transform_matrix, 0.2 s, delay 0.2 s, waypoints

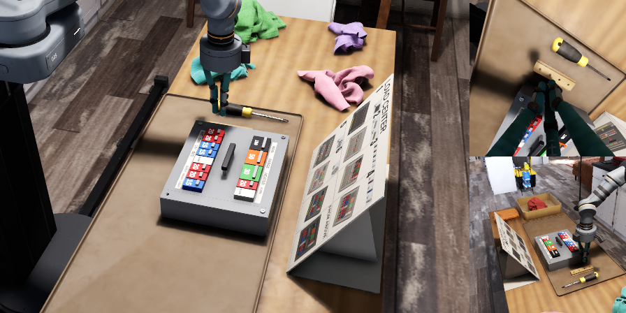R 545 73 920, 1 0 -100, 30 95 0, 9. Base. Camera 836 -1157 1837, -15 75 -65, 97 22 3
matrix: -0.953 0.302 0.009 0.545 0.302 0.953 -0.001 0.073 -0.009 0.002 -1.000 0.920; gripper: 0.009
base: 0.000 0.000 0.000

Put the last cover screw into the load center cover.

matrix: -0.987 -0.159 0.001 0.534 -0.159 0.987 -0.005 -0.015 0.000 -0.005 -1.000 0.962; gripper: 0.006
